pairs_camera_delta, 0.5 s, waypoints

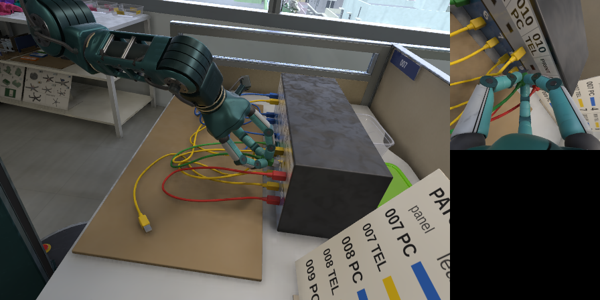R 78 10 555, 67 65 36, 27 24 -93, 7, tips 0 -15 152, 5 3 151, -13 7 152. Base. Camera 442, 7 -82 -57

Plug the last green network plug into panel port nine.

position x=+5 y=+3 z=+2 rotation rx=-1.5 ry=+4.7 rz=-7.8 grip=-7 thumb thumb_x=-1 thumb_y=+10 thumb_z=-5 index index_x=-1 index_y=-1 index_z=-1 middle middle_x=+10 middle_y=-11 middle_z=-7 | base forward=+0 left=+0 turn_left=+0.0
